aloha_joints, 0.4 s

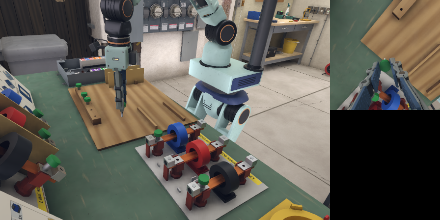R joints 12 39 35 90 -25 59 -115, 559 110 154, 1 0 -100, -58 -81 0, 25. Torso joints 412. Base. Camera 816 727 491, -50 -72 -48, -83 55 5
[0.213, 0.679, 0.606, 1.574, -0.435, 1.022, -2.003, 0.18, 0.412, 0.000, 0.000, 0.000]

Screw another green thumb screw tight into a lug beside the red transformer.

[0.122, 0.717, 0.758, 1.535, -0.527, 1.101, -2.380, 0.00, 0.412, 0.000, 0.000, 0.000]
